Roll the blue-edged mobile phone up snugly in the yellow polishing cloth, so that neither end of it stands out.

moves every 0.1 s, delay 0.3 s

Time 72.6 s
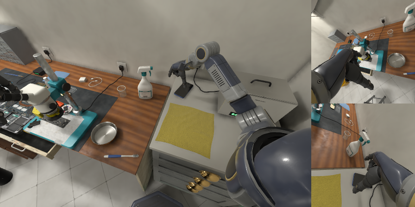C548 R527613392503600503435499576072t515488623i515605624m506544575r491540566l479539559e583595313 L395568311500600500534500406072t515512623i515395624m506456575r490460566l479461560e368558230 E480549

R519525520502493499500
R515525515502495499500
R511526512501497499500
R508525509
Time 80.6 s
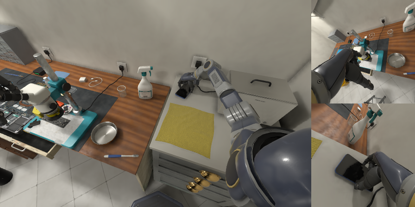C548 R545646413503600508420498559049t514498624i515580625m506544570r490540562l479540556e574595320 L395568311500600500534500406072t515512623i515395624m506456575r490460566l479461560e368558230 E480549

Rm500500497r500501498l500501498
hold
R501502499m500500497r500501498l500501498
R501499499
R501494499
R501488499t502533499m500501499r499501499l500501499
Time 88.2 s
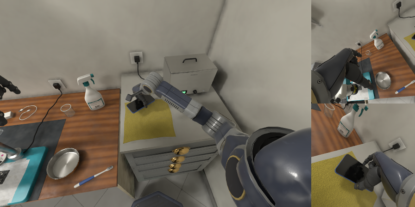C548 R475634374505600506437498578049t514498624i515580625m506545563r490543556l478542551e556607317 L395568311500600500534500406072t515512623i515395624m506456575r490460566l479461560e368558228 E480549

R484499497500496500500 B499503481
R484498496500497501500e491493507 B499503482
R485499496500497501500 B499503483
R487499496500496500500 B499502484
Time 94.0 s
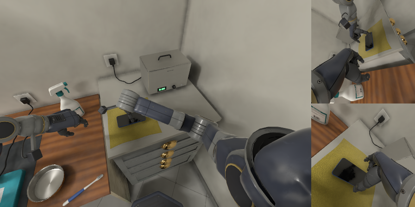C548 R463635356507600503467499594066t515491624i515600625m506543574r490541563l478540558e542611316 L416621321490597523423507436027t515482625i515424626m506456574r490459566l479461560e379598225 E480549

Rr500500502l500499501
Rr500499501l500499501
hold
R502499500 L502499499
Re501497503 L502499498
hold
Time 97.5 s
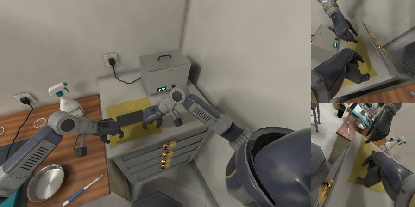C548 R493640336500600505402501482026t515518625i515575625m506543574r490540566l479539560e579611300 L450640320497600505409499458027t515482625i515424626m506456574r490459566l479461560e384601245 E480549

hold
hold
hold
hold
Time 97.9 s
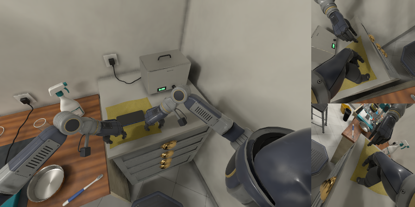C548 R495641335499600505403501476026t515518625i515575625m506543574r490540566l479539560e580611300 L452641320497600504409499459027t515482625i515424626m506456574r490459566l479461560e385601247 E480549

R500500498
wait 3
R500506499 L500506498
R499512499 L499512498
R499512500 L499512499
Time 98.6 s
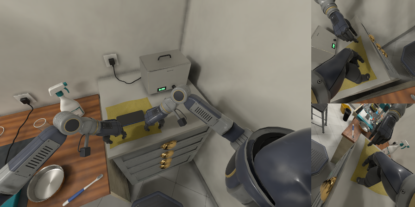C548 R495641334499600505403501476026t515518625i515575625m506543574r490540566l479539560e580611300 L452641320497600504409499459027t515482625i515424626m506456574r490459566l479461560e385601247 E480549

R500509499t500506500i500496500 L500509499t500496500i500505500
R499504498t500514500i500489500 L501505500t500488500i500513500
R498502498i500489500 L502502500t500488500i500513500
R497502499t501514499i500488500 L502502500t500488500i501515500
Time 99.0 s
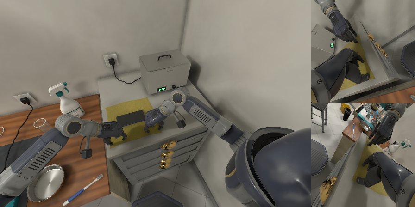C548 R494644334499600505403501476026t515518625i515575625m506543574r490540566l479539560e579612298 L452644319497600504409499459027t515482625i515424626m506456574r490459566l479461560e386603246 E480549

R497502500t501506500 L501502501t500497499i501509498
R497502500500499499500t501505499 L501503501t501490497i503517495m500500498r500500498l500500498
R498502500i501493498 L501503500t501483494i504523492m500500497r500500497l500500497
R498502500t501509497i502487496m500500498r500500498l500500498 L502502500t502483495i504522493m500500497
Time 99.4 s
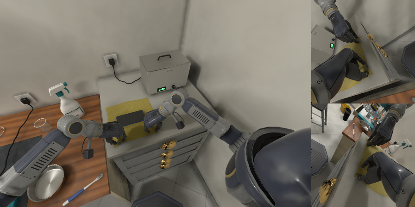C548 R493646334499600505403500476010t514530625i515568626m506543574r490540566l479539560e579613299 L453645320498600505409500459011t515470625i514432627m506456574r490459566l479461560e386604247 E480549

R498502499t502515495i503482494m500500497r500500497l500500497 L503500501t501489496i502513495m500500497r500500497l501500497
R498502499t501515494i503481493m500500497l501500497 L503500501m500500497r500500497
R498501498t501510496i502486495m500500497r500500497l501500497 L503500500t501488496i502513495m500500497l501500498
R498500498i502487495m500500497r500500497 L503500500t501488496m500500497r500500497l500500498
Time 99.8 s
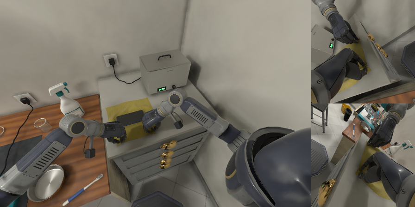C548 R492646334499600505403501475001t515537623i515561625m506544574r490540566l479539560e578613300 L454646321497600504409499459000t516462622i517446623m506456571r490459564l479461557e387604248 E480549

R498500498t501510496m500500497l500500497 L503500501m500500497l500500498
Rm500500497r500500497 Li502513495m500500497r500499497l500500498
Rt501508497i501493497m500500497l500500498 Lt500488496i501512495m500500497l500499498
R500500499t501509497i501492497m500500497r499501497l500501498 Li502513495m500500497r500499498
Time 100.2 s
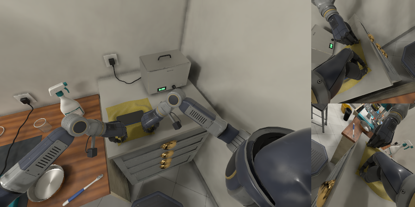C548 R490646334500600505403501475000t515542622i517553623m506544570r491540562l480539556e577613300 L455646321497600504409499459000t516462623i517446624m506456568r490460560l479461555e387604249 E480549

Rt502510496i502490496m500500497 Lt501486495i503514494m500499498
Rt502511496m500500497 Lr499499499l500499499
R500497500i502489495m500501498r500501498l500501499 L500497500m500499499r499499499
R500493501 L500494500l500499499
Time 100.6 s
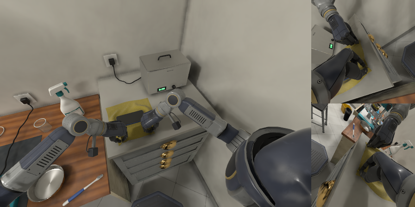C548 R490646334500600505403501475000t515542622i517552623m506544566r490540559l479539553e577613300 L456646321497600504409499459000t516462623i517447624m507456564r490459558l479460552e388604249 E480549

R499490501t502512496m500501499r500501499l500501499 L500490501r500499499
R499488501r500502499l500501499 L500487501t500486495
R499487501e501492509 L499487501
R499489501t500498502i499504502m500498512r500498510l501498509 L499489501
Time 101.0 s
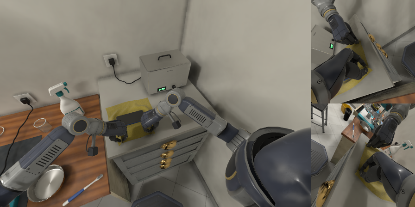C548 R490645334500600505403501475000t515542622i517552623m507545563r490541557l478541552e577612301 L456644322497600504409499459000t517462623i519447624m507455563r490458556l478459551e388603250 E480549

R500494500t501499502i500502502 L500494500
Rt501500502
Rt501502501i500497501l500500502
Ri500496500
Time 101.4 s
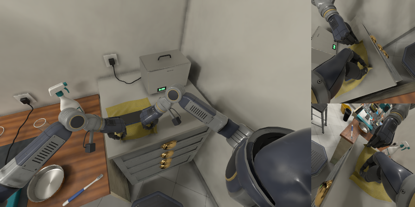C548 R490640335500600505403501475000t514542623i517553624m507544565r490542558l478541553e577610304 L455639323497600504409499459000t517462623i519446624m507455562r490457556l478459551e387601252 E480549

Rt501508497i501493497m500501499r500500499l500500499
Rt501511496i502489496m500500497r500500497l500500497
Rt501508497i501494498m500500497l501500497 Lt500486495
Rt500502499i500501500m500500497r500500497
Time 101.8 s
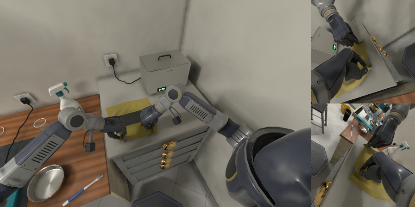C548 R490639335500600505403501475000t515541625i516555626m507543575r490540566l479539560e577609304 L455639323497600504409499459000t517462623i519446624m507455562r490457556l478459551e387601252 E480549

Rm500500499r500501500
Rt501502499m500500501r500500502l500500501 Li500515494
Rm500500502l500500502
Rm500500503r500500502 Lt501485495
Li503516493
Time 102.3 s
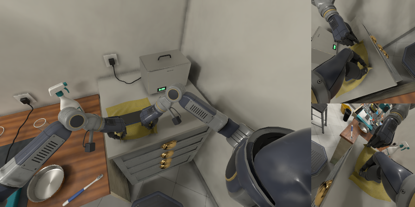C548 R490639335500600505403501475000t514539625i517550625m507543571r490540563l479539557e577609304 L455639323497600504409499459000t517461623i519446624m507455562r490457556l478459551e387601252 E480549

Rt500504499r500500501l500500501
Lt502484494
hold
hold
hold
hold
Rt500503499
hold
hold
hold
Rt501504499
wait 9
Rt500503499
hold
hold
hold
Rt500504499
hold
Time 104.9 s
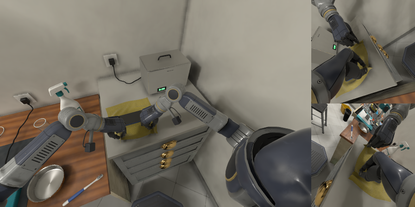C548 R490639335500600505403501475000t514539625i517550625m507543574r490540566l479539559e577609304 L455639323497600504409499459000t515461623i517446625m507455562r490457556l478459551e387601252 E480549

R501501498t501502499i500503501
R504504496t500494500i499511502
R504504496t500485499i498519501
Rt500483500i498520500
Rt501489500
R500500499i500506499
hold
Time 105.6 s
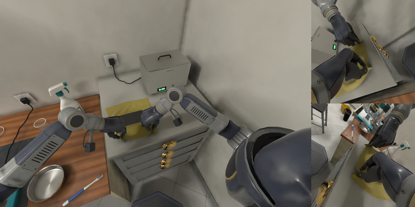C548 R491641334500600505403501475000t514536625i517555627m507543574r490540566l479539559e578610302 L455639323497600504409499459000t515461623i517446625m507455562r490457556l478459551e387601252 E480549

Ri500499500
hold
hold
Rt500501500
hold
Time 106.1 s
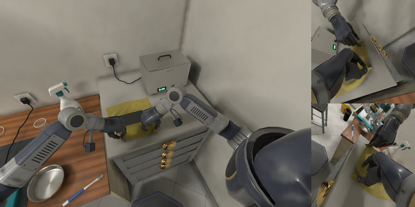C548 R491641334500600505403501475020t515522625i515571626m507543574r490540566l479539559e578610302 L455639323497600504409499459000t515461623i517446625m507455562r490457556l478459551e387601252 E480549

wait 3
R501506499
R501512499
R500512499i500500499
R500509499t500504500i500494500
R499505498t500512500i501487500
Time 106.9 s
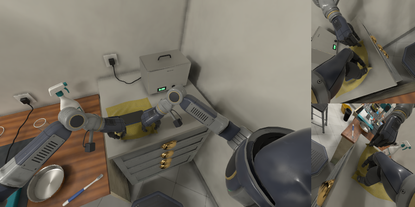C548 R491643334500600505403501475019t515523624i515571626m507543574r490540566l479539559e578611302 L455639323497600504409499459000t515461623i517446625m507455562r490457556l478459551e387601252 E480549

R498503498t500512500
R498503499t500508498i501490497
R499504499t501514496i502482494m500500497r500500497l500500498
R499503499t502518493i504479492l501500497
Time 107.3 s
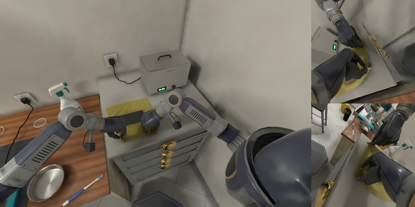C548 R490645334499600505403500475010t515530625i515566627m507543574r490540566l479539559e577613300 L455639323497600504409499459000t515461623i517446625m507455562r490457556l478459551e387601252 E480549

R498502498t502515495i503483494m500500497r500500497
R498501498m500500497r500500497l501501497
R497501497m500500497r500500497
Rm500500497r500500497l500500498
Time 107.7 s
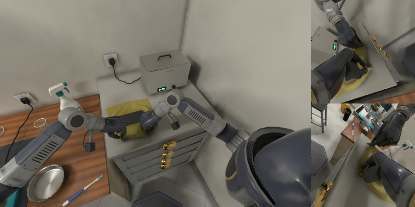C548 R489646334499600505403501475000t516541622i517556624m507543571r490540563l479539557e577613300 L455639323497600504409499459000t515461623i517446625m507455562r490457556l478459551e387601252 E480549

Ri502487495m500500497r500500497l500500498
Rm500500497l500500498
Rt501513495i502486494m500500497r500501498l500501498
Rm500500497
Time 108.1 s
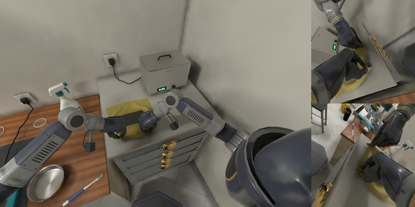C548 R488646333500600505403501475000t516540623i516555624m507544568r490540560l479540554e576613301 L455639323497600504409499459000t515461623i517446625m507455562r490457556l478459551e387601252 E480549

R500498500r499501499l500501499
R500494500i503486494m500501498r499501499l500501499
R499490501
R499488501r500501499l500501499
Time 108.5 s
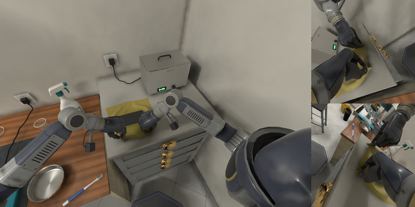C548 R488646333500600505403501475000t515540623i516555624m507544564r491541558l479541552e576613301 L455639323497600504409499459000t515461623i517446625m507455562r490457556l478459551e387601252 E480549

R499487501r500501499
R500488501r500502499
R500493500
hold
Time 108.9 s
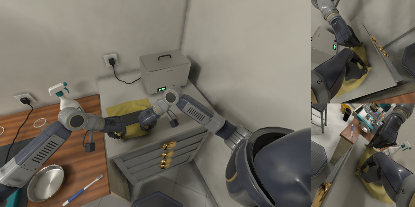C548 R488642334500600505403501475000t516540623i518555624m507545563r490542557l478542551e576611303 L455639323497600504409499459000t515461623i517446625m507455562r490457556l478459551e387601252 E480549

hold
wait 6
R503497491 L502497491
R506494483500500501500e508502491 L505494483501500499500
R506492484499501501500 L504491484500500499500
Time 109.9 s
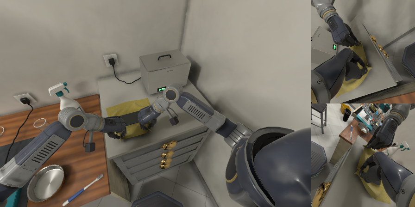C548 R487639334500600505403501475000t516540623i518555624m507545563r490543556l478542551e575610305 L455639322497600504409499459000t515461623i517446625m507455562r490457556l478459551e387601252 E480549

R504490491498500501500 L502489491499500499500
R498489506496500500500 L496489507497500498500
R493489521495500498500 L492489522495500498500
R490490528494500497500 L490490530493500498500
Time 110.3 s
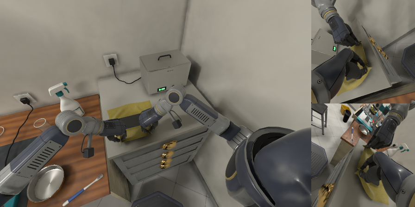C548 R489637330499600505403500476000t516540623i518555624m507545563r490543556l478542551e578611302 L457637318498600505409500459000t515461623i517446625m507455562r490457556l478459551e386602249 E480549

R489492529494500498500 L490492531493500498500
R490497528494500498500 L490496529494500498500e506486526
R491502526494500497500 L490502527494500498500e509488525
R491509525494500497500 L490510526494500498500e513492524
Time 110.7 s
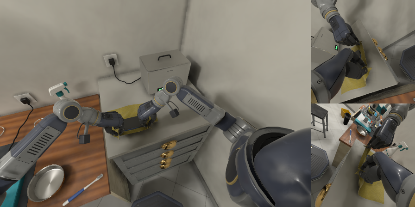C548 R487633336501600497403500476000t516540623i518555624m507545563r490543556l478542551e574605311 L454632325501600497409500459000t515461623i517446625m507455562r490457556l478459551e387598256 E480549

R491515523494500498500 L491516524494500498500
R493517519495500498500 L493519519494500499500
R496516513496500498500 L495517513496500499500t502485494i503516493
R499509506t501504498i500494497m500500502r500499502l500499501 L497510507498499500500t501493497i501507497m500500502r500501502l500501501
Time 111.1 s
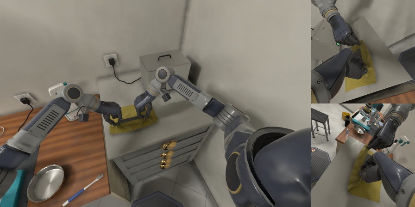C548 R483633347505599488403502475000t516540623i518555624m507545563r490543556l478542551e565599320 L450633336504599488409499460000t515461623i517446625m507455562r490457556l478459551e391593267 E480549

R501502502t500488501i498510500m500498507r500499504l501498505 L497503501t500510500i499490500m500501506r500502506l501502505
R502499502t499477502i497521501m499499507r500496507l501497506 L497499499t499521501i498478501m500501508l501503506
R503499503t499477502i498523502r500498507l501498506 L496499500t499523502i498476501m500501505l501501506
R502500505i499514501m500500502r500499505 L495500503t500515501i499485501r500500502l500500504
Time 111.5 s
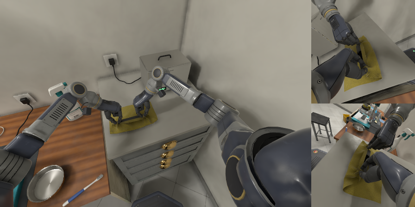C548 R481641354508598480403503475000t516540623i518555624m507545563r490543556l478542551e558598323 L447641344506598480409497459000t516461623i518446625m507455563r490458556l478459551e396592273 E480549

R502500507t500495500i500504500m500500505r500501503 L494500504m500501504r500500502
R502499508m500500504r500500502l500500502 L493499505t500501500r500500502l500500502
R501499509501500500500t500501500i500498500l500500501 L493498506501500500500t500498500i500502500r500500502
R500497512504500501500e497492505 L493497510505501501500r500500502
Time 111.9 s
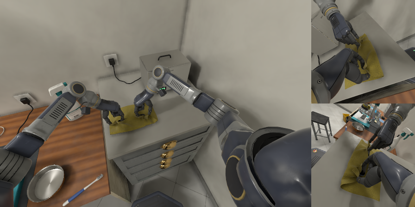C548 R481641357508598481403503475028t515517624i515577625m506543570r490540564l479539558e557597324 L445641345506598480409497459028t515483625i515423626m507456570r490459562l479461558e396592274 E480549

R498496517509500503500e500493505 L493496515509500503500
R497496526514500504500 L491497522513500505500
R496498531516500505500 L489499527515500506500e501494505
R496502530514500505500 L490502526513500505500
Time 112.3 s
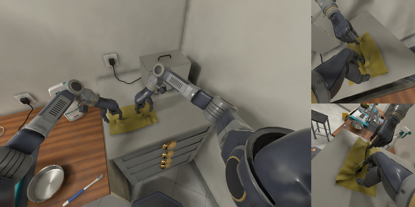C548 R482641360508598482403503475028t515517624i515576625m506543574r490540566l479539559e556595325 L443640348506598481409497459028t515483625i515423626m507457574r490459564l478461560e397591275 E480549

R497505524510500503500 L492504521510500504500
R498503513 L495503511506500502500
R499500503502500501500
L500499498
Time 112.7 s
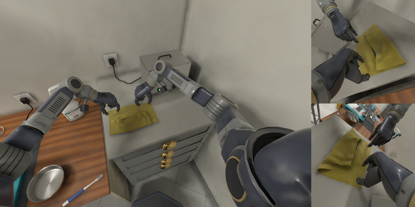C548 R480639374501600502403502475027t515517624i515576625m506543574r490540566l479539559e556593326 L438640359498600500409498459026t515482625i515424626m507457574r490459565l479461560e397589277 E480549

hold
hold
hold
hold
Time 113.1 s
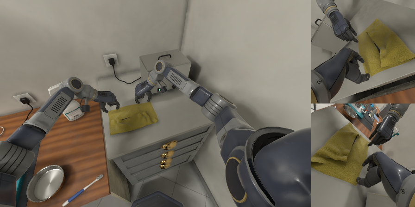C548 R479641379499600508403501475027t515517624i515576625m506543574r490540566l479539559e555593326 L436641364496600507409499459026t515482625i515424626m507457574r490459565l479461560e398589277 E480549

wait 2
R503505500500502500500 L501506502500502500500
R505511501500503500500 L502512506500503500500
R505513501500503500500 L503512505500502500500
R503510500t500504500i500496500 L502508502t500496500i500506500
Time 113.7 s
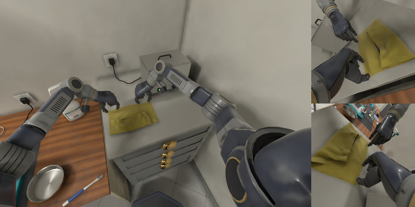C548 R479641379499600509403501475027t515517624i515576625m506543574r490540566l479539559e555593326 L436641364496600507409499459026t515482625i515424626m507457574r490459565l479461560e398589277 E480549

R500505498t500512500i500488500 L502504500501501500500t499488500i500514500
R498502498 L501504500i500513500
R497503499t501512500i501486500 L501504500t500488499i501512499
R497503500t500503500i501492499 L500504500t500495500i501511499
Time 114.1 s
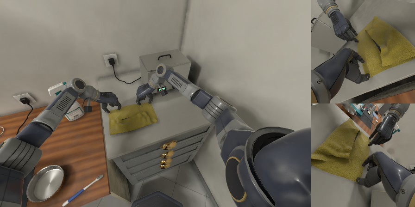C548 R481645380499600508402501479026t515518624i515576625m506543574r490540566l479539559e555596325 L437645367496600507408499462025t515481625i515426626m507457574r490459565l479461560e402590280 E480549

R498503500t501507498i502488497m500500499r500500499l500500499 L501504500t500497500
R499503499t501514495i503481494m500500497r500500497l501500497 L501504500t500497500
R499503499t501518494i503478493 L500504500t500497499i501510498
R499502499t501513496i502482494m500500497r500500497l501501497 L500504500t501490497i503515495m500500498r500500498l500500498
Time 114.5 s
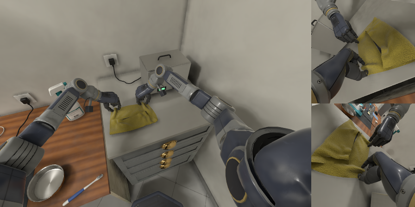C548 R479645380498600508402500479009t515531625i515566626m506543574r490540566l479539559e554596326 L439645368497600509407501463007t515468624i515434627m507457574r490459565l479461560e403590281 E480549

R498500499i502489496m500500497r500500497l501500497 L500504499t501485495i503520493m500500497r500500497l501500497
R497501499m500500497r500500497l500500498 L501504499t501489497i503515495m500500497
R496501498t501511496i502488495m500500497r500500497l500500498 L501503499t501493497i502511496m500500497r500500497l501499497
R496501498i502487495m500500497r500500497l500500498 L501503500t501493498i502509497m500500497r500500497
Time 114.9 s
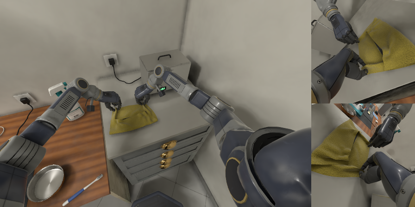C548 R478646379499600508402501479000t516539622i517555623m506543571r490540563l479539556e553596326 L440645368497600508407500463000t515464624i516442626m507457573r490459565l478461560e404590282 E480549

Rm500500497l500501498 L501503499t500495499i501507498m500500497l501500498
Rt501512496m500500497r500501498 Lt500496499i501505498m500500497r500500497l500500498
Rm500500497l500501499 Lt499497500i500504499m500500497l500500498
Ri502487495m500501498l500501499 Lt500496499i501505499m500499498r500499498
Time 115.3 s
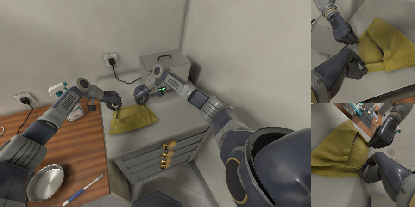C548 R477646379499600509402501479000t516539622i517554623m506544567r490540559l479539553e552596326 L441645369496600508407500463000t516462623i517447624m507457569r490459561l479460556e404589283 E480549

Rr499501499 Lt500490497i501511496l500499499
Rt501513496m500501499l500501499 Lt501484494i503516493m500499499l500499499
R500498497t501514495r500501499 L500500497t501483494i503516493m500499498r499499499l500499499
R501494496i502486494r500501499 L501496495l500499499
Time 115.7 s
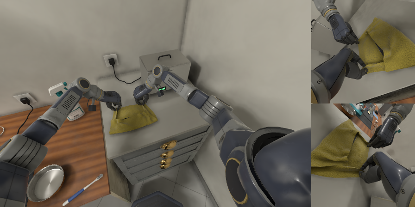C548 R476646379499600509402501479000t516539623i517554624m506544563r490541557l478541552e552596326 L441645369496600508407500463000t516462624i517447625m507456565r490459558l479460553e404589283 E480549

R501490494r500502499e505495501 L501491494r500499498l500499499
R502487493 L502487493m500500499l500499499
R502486493 L502487492i499517493r500499499
R502488493 L502489493
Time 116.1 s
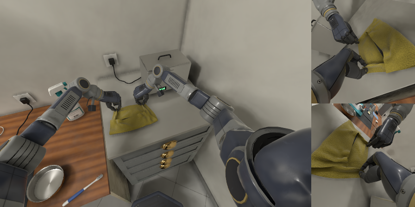C548 R477644378499600508402501479000t515539623i516554624m506545563r490542556l478542551e553596325 L441644367496600508407499463000t517461624i521447625m507455564r490458557l478459552e404590281 E480549

R501493496 L501493496i501517492
Lt504483493i504518492
hold
hold
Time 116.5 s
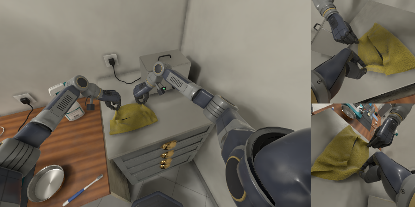C548 R478640376499600509402501479000t515539623i516554624m506545563r490543556l478542551e556595326 L442640365496600508407499463000t513462624i516448625m507455563r490457556l478458551e401589280 E480549

hold
Lt504482494
hold
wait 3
R502496494505500501500 L501494493504500502500e491500493
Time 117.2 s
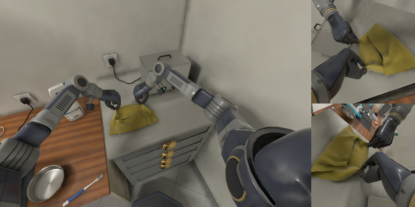C548 R477640376499600508402501479000t515539623i516554624m506545563r490543556l478542551e556594325 L442640365496600508407499463000t513461624i516447625m507455563r490457556l478458551e401589279 E480549

R504492488509500503500 L503489487509500503500e482503483
R505488482513500504500 L506486481513500504500
R506487479516500504500 L507484476515499505500
R507489476516500504500 L508486473516499506500
R508491475516501504500e525517474 L509490472516500506500
